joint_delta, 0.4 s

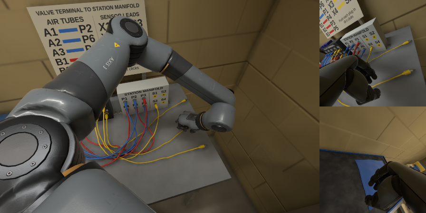R joints 101 128 -94 130 -108 103 -75, 348 -452 316, -1 1 -100, 3 -100 -1, 23, tips 17 27 123, 25 66 124, 6 66 125, -13 40 67. L joints 89 44 -106 95 -105 91 -21, 493 162 90, 8 1 -100, -7 -100 -2, 22, tips 17 -27 123, 25 -66 125, 6 -66 125, -13 -41 66. Torso joints 757. Base. Head 35 48. Camera 115 45 650, 55 38 -74, 57 -82 0

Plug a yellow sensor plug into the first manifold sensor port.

R500500500500500500500499t500500500i500500500m500501500r500500500 L510436498521438460443501t500501500i500500500m500500500r500500500 B500500500 E500500
